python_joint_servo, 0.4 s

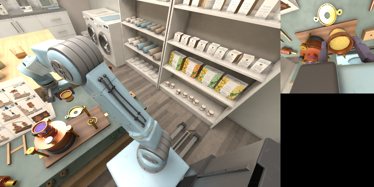R joints -23 32 2 85 -21 74 4, 565 229 191, 1 1 -100, 0 -100 -1, 57. Torso joints 418. Base. Camera 0 134 643, 51 -43 -75, -65 -76 0
arm.servo_j([-0.407, 0.555, 0.027, 1.482, -0.374, 1.293, 0.076])
arm.gripper.move(0.057)
torso.move(0.418)
base.move(0.000, 0.000, 0.000)

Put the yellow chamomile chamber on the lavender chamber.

arm.servo_j([-0.557, 0.466, 0.044, 1.503, -0.409, 1.379, 0.212])
arm.gripper.move(0.047)
